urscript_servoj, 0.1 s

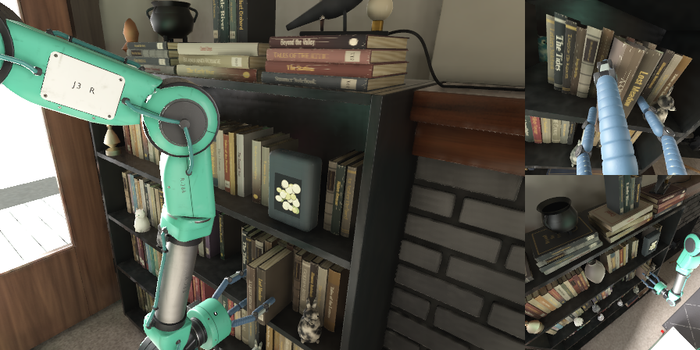R joints 29 72 32 90 -29 -99 -67, 713 -217 89, 100 -1 -6, 5 -50 86, 100. Torso joints 245. Camera 162 -711 715, 71 61 -36, 65 -76 1
servoj([0.5079, 1.2648, 0.5505, 1.5647, -0.5083, -1.7240, -1.1611])
rq_move(56)
set_torso([0.245])

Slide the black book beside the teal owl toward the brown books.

servoj([0.5348, 1.2571, 0.5764, 1.5853, -0.5383, -1.7534, -1.1866])
